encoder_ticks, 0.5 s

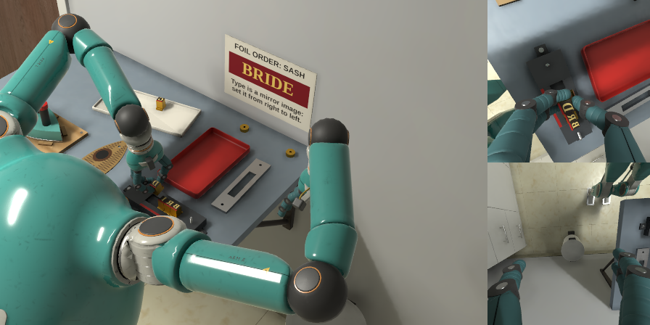R joints 101 113 -60 119 116 -100 -55, 351 -396 220, 0 0 -100, 0 100 0, 126, tips 0 -75 146, 12 74 147, -12 74 147. L joints 119 47 -84 136 -94 82 92, 332 42 83, 22 0 -98, 89 -40 20, 6, tips 0 12 145, 12 -5 143, -12 -17 146. Torso joints 431. Base. Camera -447 -784 1207, 59 42 -68, 60 -80 3
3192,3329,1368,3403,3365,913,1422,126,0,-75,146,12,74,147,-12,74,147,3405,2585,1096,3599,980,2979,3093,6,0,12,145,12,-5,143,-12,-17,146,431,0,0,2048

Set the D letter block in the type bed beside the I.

3192,3329,1368,3403,3365,913,1422,126,0,-75,146,12,74,147,-12,74,147,3384,2562,1078,3601,948,2977,3125,0,0,2,140,12,-3,142,-12,-1,140,431,0,0,2048
